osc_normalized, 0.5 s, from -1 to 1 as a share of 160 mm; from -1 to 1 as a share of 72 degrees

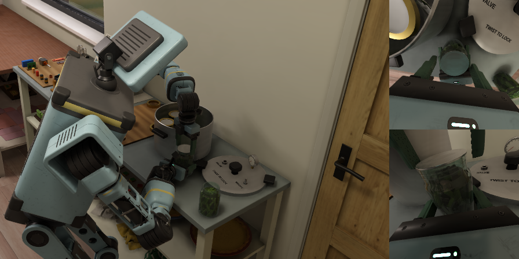R 406 203 42, 61 76 -21, 78 -63 -1, 75. L 399 195 128, 1 0 -100, 55 -83 1, 80. Base. Camera 171 -1315 1082, 15 86 -49, 99 -13 7

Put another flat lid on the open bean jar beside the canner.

[0.000, 0.000, 0.000, 0.000, 0.000, 0.000, -0.27, -0.001, 0.011, 0.341, 0.000, 0.000, 0.000, -0.45, 0.000, 0.000, 0.000]
